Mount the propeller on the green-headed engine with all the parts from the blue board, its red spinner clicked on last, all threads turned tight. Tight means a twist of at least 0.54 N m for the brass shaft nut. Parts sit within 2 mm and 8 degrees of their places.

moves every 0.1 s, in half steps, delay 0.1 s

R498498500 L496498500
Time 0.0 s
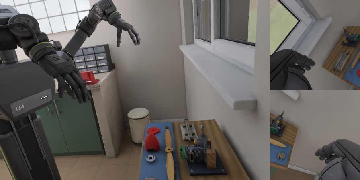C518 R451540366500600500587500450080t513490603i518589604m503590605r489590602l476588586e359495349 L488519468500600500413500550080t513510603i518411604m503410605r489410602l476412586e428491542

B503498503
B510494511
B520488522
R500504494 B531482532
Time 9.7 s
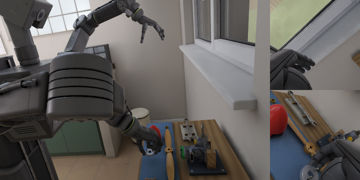C518 R497605385500600500599500515027t513518604i520558605m505557605r492534548l482534543e473523317 L517519476500600500400500506080t513510603i518411604m503410605r489410602l476412586e431491516

R565430487500504500500
R573422486e476448493
R575420486502504498500e478452497
R575420486502504498500e480454499
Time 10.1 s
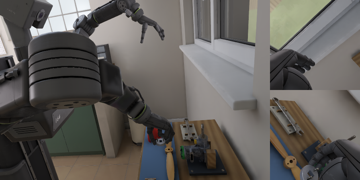C518 R508594383500600500599500513027t513518604i520558605m505557605r491535547l482535543e470515315 L517519476500600500400500506080t513510603i518411604m503410605r489410602l476412586e431491516

R575420486e484460503
R575422484500504498500
R577424484
R583434482500504498500
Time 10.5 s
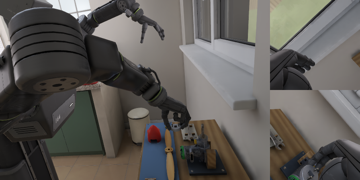C518 R520582381500600500599500512027t513518604i520558605m505557605r491535547l482535543e467508315 L517519476500600500400500506080t513510603i518411604m503410605r489410602l476412586e431491516

R587450483
R581478484500504500500
R567502486e521516523
R543510490500502498500e517512519
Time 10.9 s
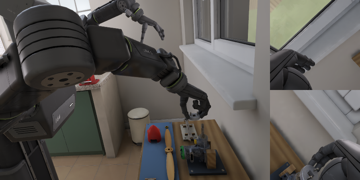C518 R536573378500600500600500509027t513518604i520558605m505557605r491535547l482535543e468507317 L517519476500600500400500506080t513510603i518411604m503410605r489410602l476412586e431491516

hold
hold
hold
R498500498
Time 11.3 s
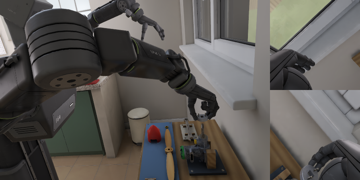C518 R540575378501600500600499509027t513518604i520558605m505557605r491535547l482535543e469508319 L517519476500600500400500506080t513510603i518411604m503410605r489410602l476412586e431491516

hold
R498506496
R494514492500496500500
R495518490
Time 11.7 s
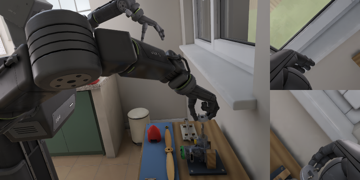C518 R540575377501600500600499509027t513518604i520558605m505557605r491535547l482535543e470508319 L517519476500600500400500506080t513510603i518411604m503410605r489410602l476412586e431491516

R494516492
R496514496
R498512498
R498510498
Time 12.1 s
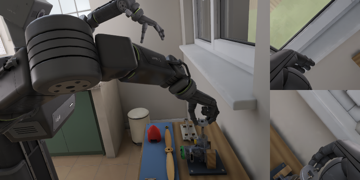C518 R539578376501600500599499510027t513518604i520558605m505557605r491535547l482535543e470510318 L517519476500600500400500506080t513510603i518411604m503410605r489410602l476412586e431491516

hold
hold
hold
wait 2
R498510500
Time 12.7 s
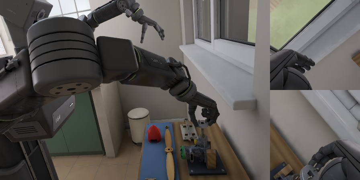C518 R540579376501600500599499510027t513518604i520558605m505557605r491535547l482535543e470511318 L517519476500600500400500506080t513510603i518411604m503410605r489410602l476412586e431491516

R498524500
R498534500
R498534498
R496530498
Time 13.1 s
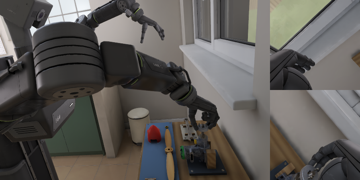C518 R540583376501600500599499510027t513518604i520558605m505557605r491535547l482535543e471512318 L517519476500600500400500506080t513510603i518411604m503410605r489410602l476412586e431491516

R496524498
R496520498
R498516498e506506506
R498510500
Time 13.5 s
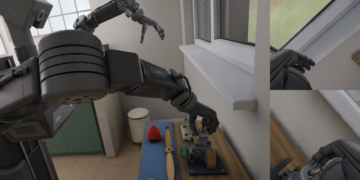C518 R539588376501600500599499510027t513518604i520558605m505557605r491535547l482535543e472515318 L517519476500600500400500506080t513510603i518411604m503410605r489410602l476412586e431491516

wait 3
R498500498t501510498i499495499m500496499
Rt500499500i500499500m500499500
Ri500501500m500501500
Rt500499500i500502500m500502500
Rt500499500i500502500m500502500
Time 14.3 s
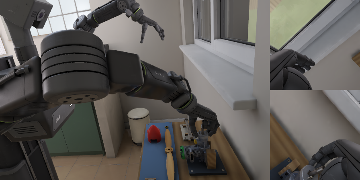C518 R540589376501600500599499510030t513516604i521559605m505558605r491535547l482535543e472515319 L517519476500600500400500506080t513510603i518411604m503410605r489410602l476412586e431491516

Rt500498500i500503500m500503500
Rt500492500i500508500m500509500r500499503l500499503
Rt500494500
Rt499496500r501498504l501498505
Ri499502500r500499505
